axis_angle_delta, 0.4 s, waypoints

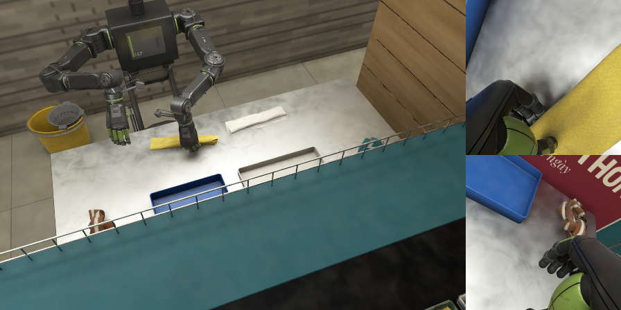R 577 -188 1039, -9 2 -100, 98 -20 -9, 57, tips 14 11 124, 21 83 125, 4 83 125, -13 83 122, -28 86 109. L 568 54 887, -43 31 -85, -81 29 51, 15, tips 15 -32 125, 21 -62 126, 4 -61 125, -12 -62 122, -27 -63 109. Base. Camera 1706 -130 2164, -61 20 -77, 34 94 -2

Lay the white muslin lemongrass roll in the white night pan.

right position: 0.0 0.0 0.0; rotation: -0.28 0.82 -0.50 0.9; gripper: 5.8; thumb: 0.0 0.0 0.0; index: 0.0 0.0 0.0; middle: 0.0 0.0 0.0; ring: 0.0 0.0 0.0; little: 0.0 0.0 0.0
left position: 0.6 0.0 0.2; rotation: -0.45 -0.89 0.07 6.2; gripper: 2.1; thumb: 0.0 0.3 0.0; index: 0.0 -0.1 0.0; middle: 0.0 -0.3 0.0; ring: 0.0 -0.3 0.0; little: 0.0 -0.4 0.0
base: 0.0 0.0 0.0
